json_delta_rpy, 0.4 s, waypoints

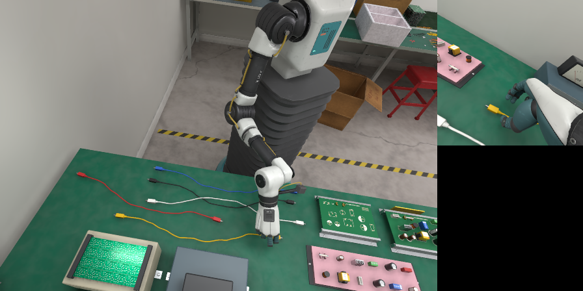R 468 -350 58, 12 19 -98, 84 -54 0, 35, tips 15 21 125, 24 71 126, 6 71 125, -10 40 66, -22 39 60. Base. Camera 588 -691 870, -53 33 -78, 44 90 8

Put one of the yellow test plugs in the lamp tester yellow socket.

{"arm": {"position": {"x": 1.9, "y": 3.5, "z": -8.5}, "rotation": {"roll": 0.1, "pitch": 0.0, "yaw": 0.1}, "grip": 0.15, "thumb": {"thumb_x": 0.5, "thumb_y": 10.0, "thumb_z": -1.5}, "index": {"index_x": -0.5, "index_y": -6.0, "index_z": -1.0}, "middle": {"middle_x": 0.0, "middle_y": -5.3, "middle_z": -1.0}, "ring": {"ring_x": 0.0, "ring_y": 0.0, "ring_z": -1.0}, "little": {"little_x": 0.6, "little_y": 0.0, "little_z": -1.1}}, "base": {"forward": -0.1, "left": 0.0, "turn_left": 0.0}}
